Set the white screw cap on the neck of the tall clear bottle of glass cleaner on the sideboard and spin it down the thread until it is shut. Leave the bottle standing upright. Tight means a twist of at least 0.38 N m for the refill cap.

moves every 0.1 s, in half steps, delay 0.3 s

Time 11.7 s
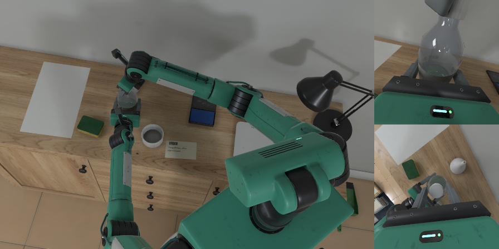C563 R467806441475596515550500586050e572770410 L468835445503528596600500497077e475799302

R504498495489500479500
R505498497492500488500
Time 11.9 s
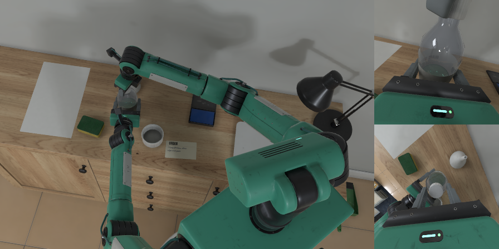C563 R468807441486599508550500586050e566766410 L468835445503528596600500497077e475799302

R505498497497500495500
hold
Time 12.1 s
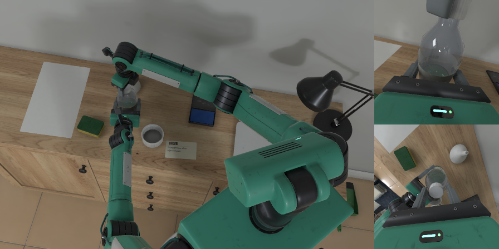C563 R468807441496600502550500586050e559762410 L468835445503528596600500497077e475799302

hold
hold
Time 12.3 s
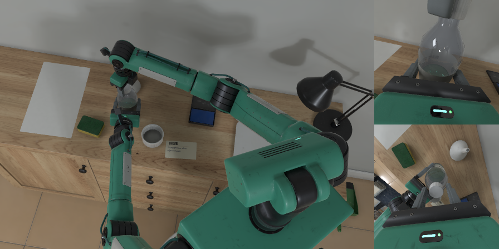C563 R468807441500600500550500587050e556759409 L468835445503528596600500497077e475799302

R498498499
R497498497500500500460
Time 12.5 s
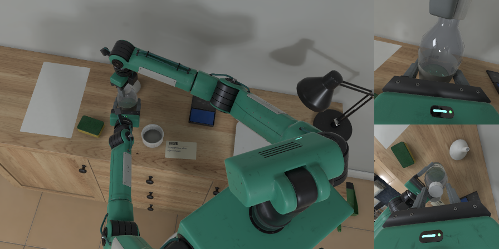C563 R468807441500600500550500587050e556759409 L468835445503528596600500497077e475799302

R500496497500500500460
R501496498500500500460
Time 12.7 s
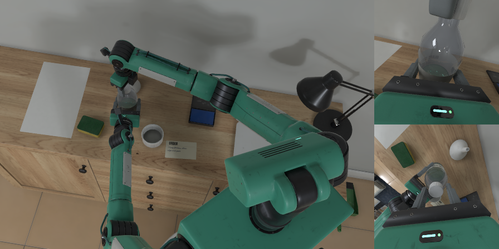C563 R468807441500600500550500587050e556759409 L468835445503528596600500497077e475799302

R501496498500500500490
R503496497500504500490
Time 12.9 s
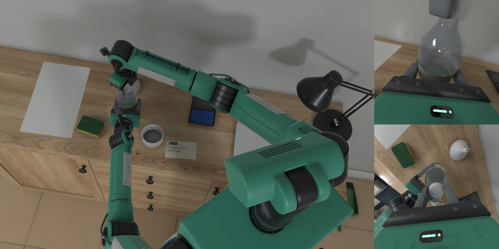C563 R468807441500600500550500587034e556759409 L468835445503528596600500497077e475799302

R503496497502526501490
R501496498503552500500
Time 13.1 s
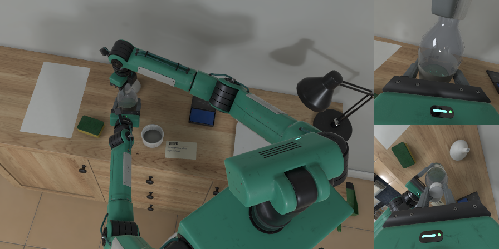C563 R468807441500600500550500587034e556759409 L468835445503528596600500497077e475799302

R501498498501578498500
R501498498501594498500
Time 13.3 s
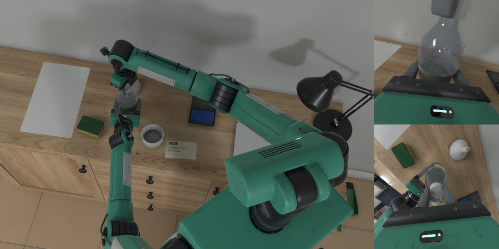C563 R468807441500600500553500585034e555759409 L468835445503528596600500497077e475799302

R503498497503600500500
R503498497503604500500
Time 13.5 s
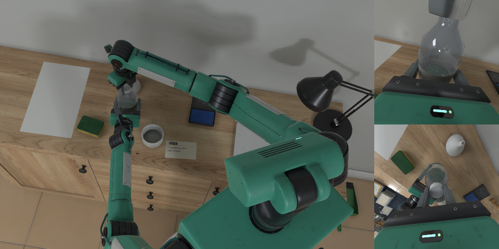C563 R468807441500600500572500569034e555760408 L468835445503527596600500497077e475799302

R503498497501604498500
R501498498501602498500
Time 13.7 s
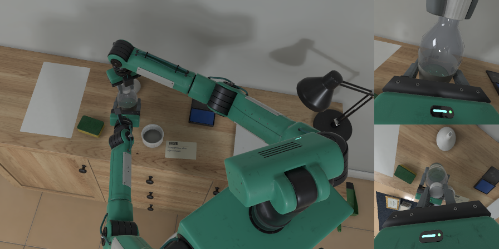C563 R468807441500600500596500529034e554762406 L468835445503527596600500497077e474799302

R501498496501602498500
R501498496501604498500
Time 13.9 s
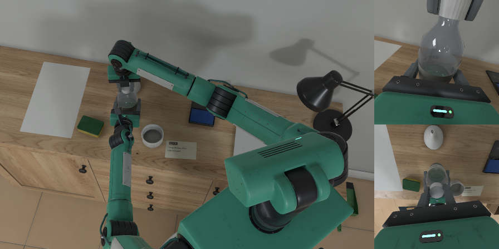C563 R468807441500600500599500490034e553764404 L468835445503527596600500497077e474799302

R503498497501604498500
R503498497501604498500
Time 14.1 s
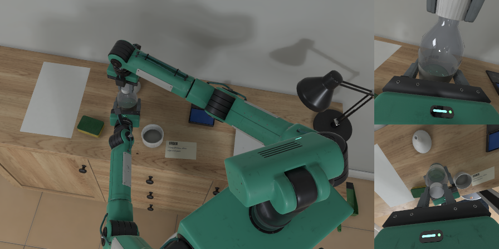C563 R468807441500600500593500462034e553764403 L468835445503528596600500497077e474799302

R503498497498604499500
R503498497498602499500
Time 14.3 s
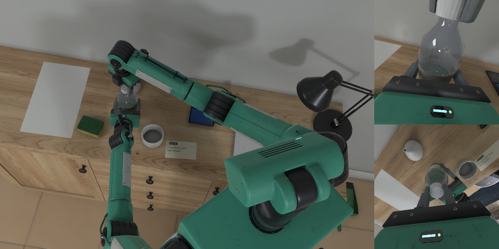C563 R468807441500600500571500430034e552766401 L468835445503527596600499497077e474799302

R501498496500602497500
R501498496498602499500
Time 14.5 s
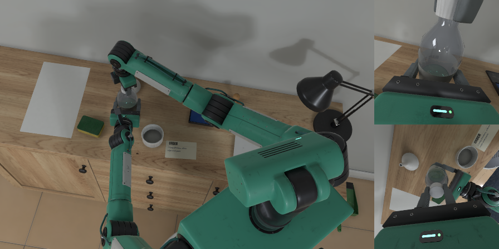C563 R468807441500600500539501408034e550767399 L468835445503527596600499497077e474799302

R501498496498604499500
R501498496498604499500
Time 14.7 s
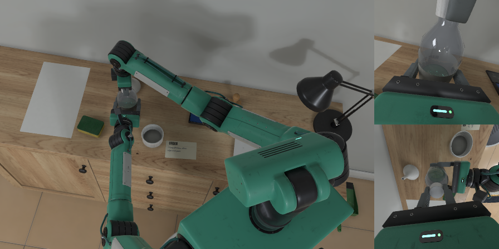C563 R468807441500600500501501400034e549768396 L468835445503528596600500497077e475799302

R501498496498604499500
R501498496499602502500
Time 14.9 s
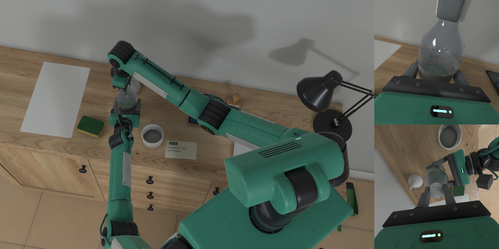C563 R468807441500600501463500407034e547769394 L468835445503528596600500497077e474799302

R501496496499602502500
R500496497499604502500
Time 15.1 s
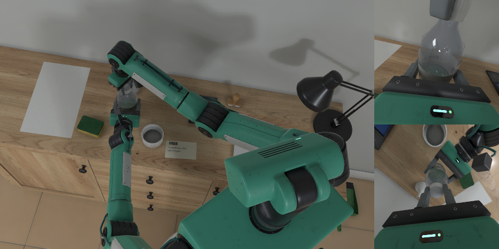C563 R468808441500600501423501436034e545770390 L468835445503527596600500497077e474799302

R498496496499604502500
R500496497499604502500
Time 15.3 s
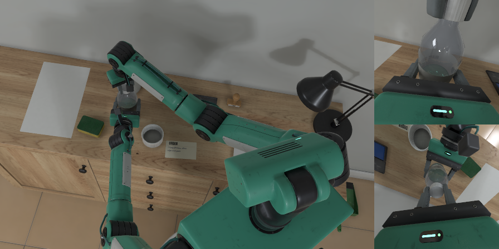C563 R468808441500600501408500460034e544770389 L468835445503527596600500497077e474799302

R500496497502602501500
R500496497502600501500e489494491
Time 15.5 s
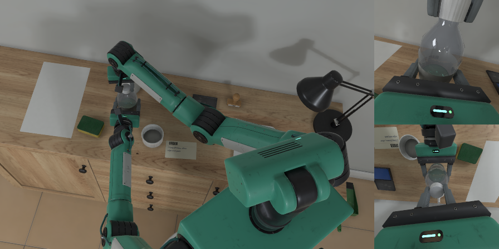C563 R468808441501600500400501499034e542770386 L468835445503527596600500497077e475799302

R500496497502584501500
R501496498500562503514e496494502
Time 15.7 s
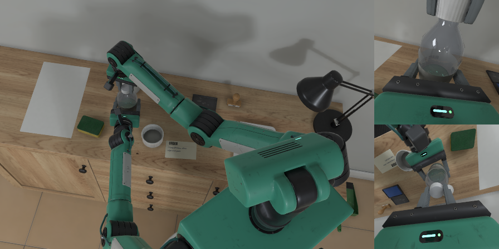C563 R468808441501600500411501546034e539770382 L468835445503527596600500497077e475799302

R500496497500534503500
R500496497502512501500
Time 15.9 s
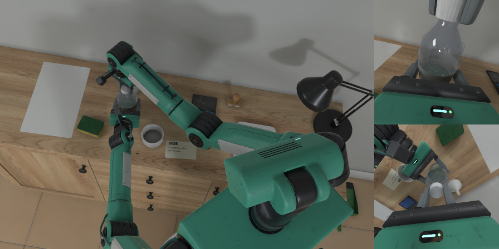C563 R468808441501600500431501572034e538770382 L468835445503527596600500497077e475799302

hold
R504498498500494500500
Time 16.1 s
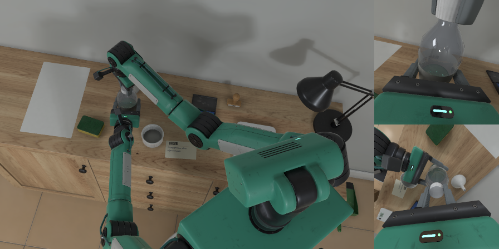C563 R468808441500600500441500581044e538770382 L468835445503528596600500497077e474799302

R504498498500472500500
R503498500500446500500
